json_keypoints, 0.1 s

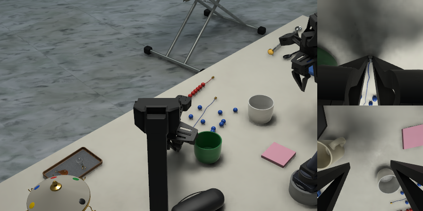R 194 -217 171, -4 1 -100, -4 100 1, 66. L 368 167 14, 13 -28 -95, 90 44 -1, 7. Camera -512 868 1047, 64 -47 -61, -62 -79 -5
{"right": {"points": [198.7, -217.8, 290.8, 195.2, -259.7, 170.5, 192.1, -173.7, 171.4]}, "left": {"points": [352.1, 200.5, 128.6, 379.7, 173.0, 14.3, 355.8, 161.3, 14.5]}}

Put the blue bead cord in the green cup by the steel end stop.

{"right": {"points": [198.8, -217.7, 290.9, 195.4, -259.5, 170.6, 192.2, -173.6, 171.5]}, "left": {"points": [350.3, 202.0, 131.1, 372.9, 174.7, 16.0, 354.9, 165.9, 16.3]}}
